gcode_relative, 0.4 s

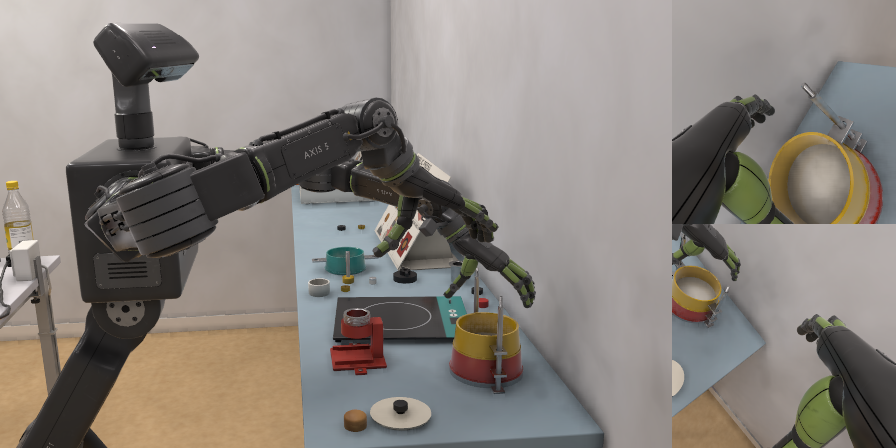R 490 -304 349, 1 0 -100, 94 34 1, 96, tips 15 -36 106, 21 129 107, 4 130 108, -12 131 104, -31 125 83. L 663 -12 149, 4 0 -100, -86 50 -3, 96, tips 15 31 112, 21 -124 112, 4 -124 114, -12 -125 110, -29 -120 89. Base. Camera 289 -1299 664, 6 96 -26, 100 -7 -3

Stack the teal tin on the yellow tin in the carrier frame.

T2 G91 G1 X-14.2 Y44.7 Z57.3 A-0.1 B0.2 C6.8 S96.0
T2 M100 (thumb) 0.0 -10.7 5.2
T2 M100 (index) -0.5 6.3 3.2
T2 M100 (middle) 0.1 4.4 1.2
T2 M100 (ring) 0.0 2.1 1.5
T2 M100 (little) 0.5 1.6 1.5
